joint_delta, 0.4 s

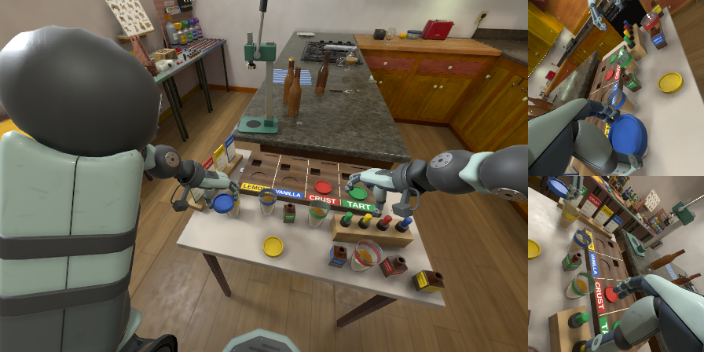R joints 147 45 44 117 38 -15 -54, 479 -157 189, 0 0 -100, 77 64 0, 73, tips 12 -4 104, 20 82 105, 5 82 105, -9 34 55. L joints 149 -11 -39 124 -64 -10 -50, 432 206 140, 0 0 -100, -66 75 0, 56, tips 13 -5 104, 20 -74 106, 5 -73 105, -9 -36 47. Torso joints 684. Base. Camera 131 17 579, 68 16 -71, 22 -98 0

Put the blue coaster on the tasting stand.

R501501500501500501500499t500501500i500499500m500500500 L482493679339647508698485t501486499i499506500m500508499r500500500 B500500500
